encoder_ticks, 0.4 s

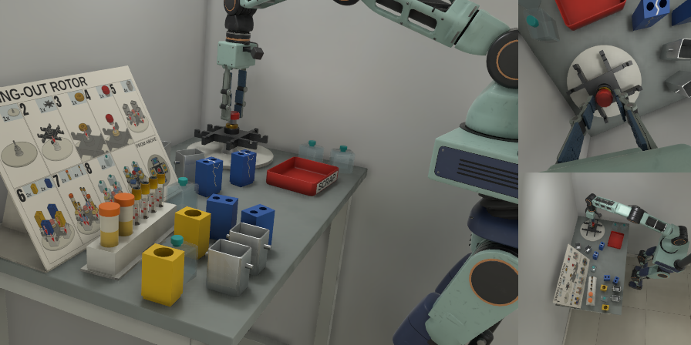R joints -14 67 -36 50 35 72 163, 702 0 129, 0 0 -100, -5 100 0, 43. Torso joints 398. Base. Camera -206 1130 468, 55 -77 -33, -79 -60 9
1884,2805,1633,2618,2448,2865,3902,43,398,0,0,2048

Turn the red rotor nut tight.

1887,2800,1645,2623,2436,2860,3836,43,398,0,0,2048
